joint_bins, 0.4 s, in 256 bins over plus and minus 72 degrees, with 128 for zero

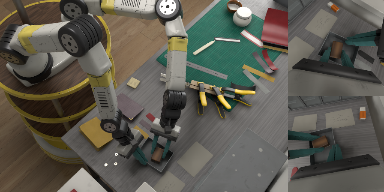R joints -25 54 -26 114 153 20 33, 680 -89 24, 54 7 -84, 13 -99 0, 1. L joints 31 76 57 89 118 -35 -31, 703 -20 25, 18 -51 -84, -94 -33 0, 39. Camera 977 -414 1301, -34 38 -86, 74 67 0

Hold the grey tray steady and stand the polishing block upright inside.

128 128 128 128 128 128 128 0 128 128 128 128 128 128 128 121
